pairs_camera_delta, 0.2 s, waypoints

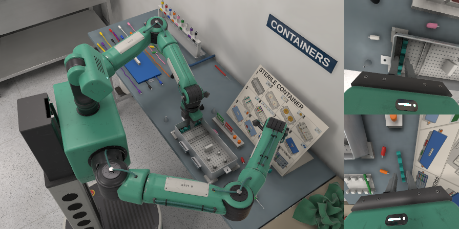R 399 184 1410, 1 63 77, 75 -52 42, 26. L 87 45 1529, 0 63 78, 53 66 -53, 18. Base. Camera 1274, 0 -63 -77

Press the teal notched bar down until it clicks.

R: position x=+0 y=+0 z=+0 | L: position x=+0 y=-3 z=-4 rotation rx=+0.0 ry=-0.1 rz=+0.0 | base forward=+0 left=+0 turn_left=+0.0
